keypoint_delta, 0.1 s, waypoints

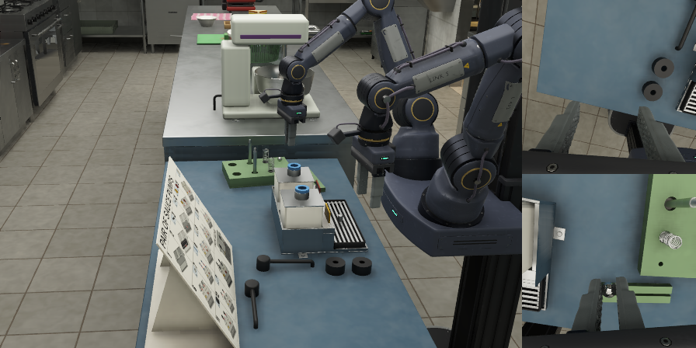R 98 644 1722, -1 100 0, -36 -1 93, 14. L 235 549 1143, 0 100 0, -25 0 97, 58. Base. Camera 820, 1 40 92, 100 -1 0

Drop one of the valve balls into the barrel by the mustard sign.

R503493442496500511506500487 L501499500 B500500500
